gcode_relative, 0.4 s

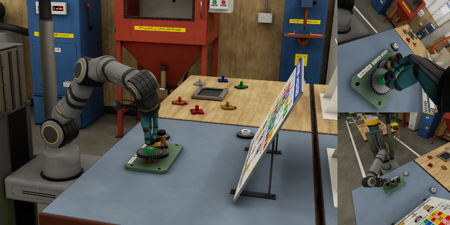R 425 -137 84, 1 0 -100, -2 100 0, 23, tips 12 22 104, 20 57 105, 5 58 105. Base. Camera 818 -1370 558, -25 92 -29, 96 27 1

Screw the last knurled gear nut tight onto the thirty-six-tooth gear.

G91 G1 X-1.6 Y-1.6 Z-2.0 A0.0 B0.0 C0.0 S8.4
